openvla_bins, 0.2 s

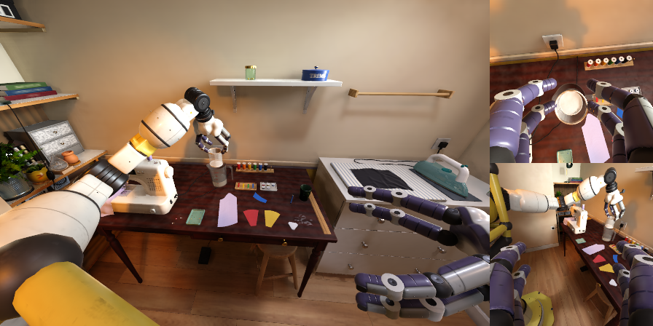R 258 159 358, -85 6 52, 43 -50 75, 202, tips 29 -117 235, 29 116 235, -29 116 235, -29 -116 235. L -177 -101 1001, 9 53 84, 98 10 -17, 67, tips 29 46 235, 29 -46 234, -29 -49 235, -29 49 235. Camera 1447, 0 -86 -52

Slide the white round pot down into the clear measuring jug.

128 128 128 128 128 128 255 128 128 128 128 128 128 128 128 128 128 128 128 127 140 144 128 128 128 85 128 128 128 128 128 128 128 128 128 128 127 128
